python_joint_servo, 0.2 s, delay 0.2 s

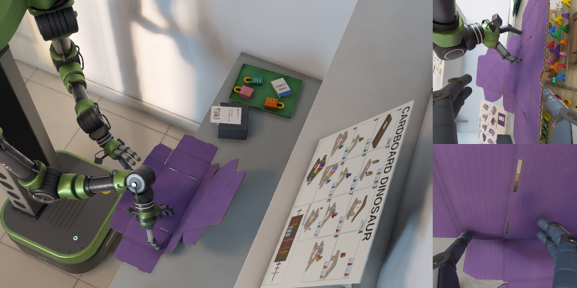R joints -18 16 99 -41 -99 -87, 609 -121 801, 34 10 -94, -18 98 4, 109, tips 0 -64 146, 12 63 147, -12 62 147. L joints -42 -30 130 -21 -57 28, 431 25 852, 95 -31 -3, -3 1 -100, 114, tips 0 67 145, 12 -63 147, -12 -64 147. Torso joints 506. Base. Camera 998 -696 2471, -18 49 -85, 91 40 4
right.servo_j([-0.321, 0.280, 1.736, -0.712, -1.727, -1.519])
right.gripper.move(0.109)
right.move_thumb(0.000, -0.064, 0.146)
right.move_index(0.012, 0.063, 0.147)
right.move_middle(-0.012, 0.062, 0.147)
left.servo_j([-0.730, -0.518, 2.273, -0.366, -0.988, 0.490])
left.gripper.move(0.114)
left.move_thumb(0.000, 0.067, 0.145)
left.move_index(0.012, -0.063, 0.147)
left.move_middle(-0.012, -0.064, 0.147)
torso.move(0.506)
base.move(0.000, 0.000, 0.000)

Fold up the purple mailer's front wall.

right.servo_j([-0.323, 0.274, 1.709, -0.715, -1.710, -1.503])
right.gripper.move(0.111)
right.move_middle(-0.012, 0.063, 0.146)
left.servo_j([-0.640, -0.398, 2.374, -0.214, -1.282, 0.299])
left.gripper.move(0.101)
left.move_thumb(0.000, 0.061, 0.146)
left.move_middle(-0.012, -0.063, 0.146)
